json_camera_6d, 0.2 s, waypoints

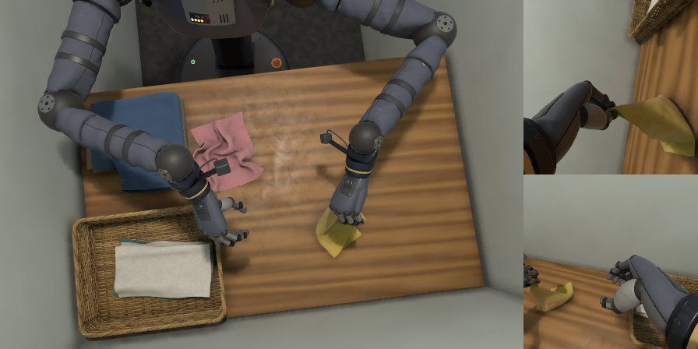R -45 107 871, 57 15 81, 2 98 -20, 36, tips 15 21 125, 21 72 125, 4 73 126, -13 73 122, -28 74 109. L 219 104 964, 32 59 74, 61 -73 32, 0, tips 18 -45 123, 22 -55 127, 5 -44 124, -13 -47 122, -28 -49 109. Base. Camera 1169, 0 -10 -100
{"right": {"position": [-0.045, 0.107, 0.871], "rotation": [0.820, -0.130, -0.557, 0.019, 0.979, -0.201], "gripper": 0.036, "thumb": [0.015, 0.021, 0.125], "index": [0.021, 0.072, 0.125], "middle": [0.004, 0.073, 0.126], "ring": [-0.013, 0.073, 0.122], "little": [-0.028, 0.074, 0.109]}, "left": {"position": [0.219, 0.104, 0.964], "rotation": [-0.725, -0.351, 0.592, 0.610, -0.726, 0.317], "gripper": 0.000, "thumb": [0.018, -0.045, 0.123], "index": [0.022, -0.055, 0.127], "middle": [0.005, -0.044, 0.124], "ring": [-0.013, -0.047, 0.122], "little": [-0.028, -0.049, 0.109]}, "base": [0.000, 0.000, 0.000]}

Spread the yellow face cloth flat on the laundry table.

{"right": {"position": [-0.045, 0.107, 0.871], "rotation": [0.820, -0.130, -0.557, 0.019, 0.979, -0.201], "gripper": 0.036, "thumb": [0.015, 0.021, 0.125], "index": [0.021, 0.072, 0.125], "middle": [0.004, 0.073, 0.125], "ring": [-0.013, 0.072, 0.121], "little": [-0.028, 0.074, 0.109]}, "left": {"position": [0.207, 0.097, 0.978], "rotation": [-0.721, -0.356, 0.594, 0.612, -0.730, 0.305], "gripper": 0.000, "thumb": [0.022, -0.082, 0.098], "index": [0.019, -0.025, 0.112], "middle": [0.005, -0.035, 0.118], "ring": [-0.013, -0.047, 0.122], "little": [-0.028, -0.049, 0.109]}, "base": [0.000, 0.000, 0.000]}
